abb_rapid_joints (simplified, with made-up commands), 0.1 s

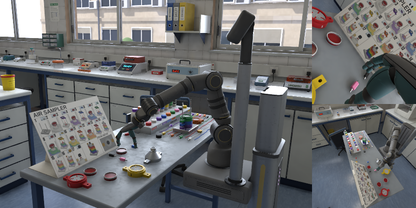R joints -32 9 16 108 -38 39 60, 408 301 99, 0 -1 -100, 98 20 -1, 72, tips 13 -3 105, 18 80 106, 4 82 105. Torso joints 438. Base. Camera -348 1342 606, 49 -84 -24, -86 -51 1
MoveAbsJ [-32.2,8.5,16.1,107.6,-38.2,39.5,60.4], v10, fine, tool0;
g_MoveTo 72.0;
Set_thumb [12.6,-3.3,104.8];
Set_index [17.5,80.4,105.6];
Set_middle [3.5,82.3,105.4];
Set_torso [437.9];
Set_base [0.0,0.0,0.0];

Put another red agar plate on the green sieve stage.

MoveAbsJ [-38.5,19.5,18.6,95.7,-42.6,42.5,63.6], v500, fine, tool0;
g_MoveTo 66.4;
Set_thumb [12.6,0.1,105.3];
Set_index [18.0,78.8,105.6];
Set_middle [3.4,81.9,105.4];
Set_base [0.1,-0.1,0.0];
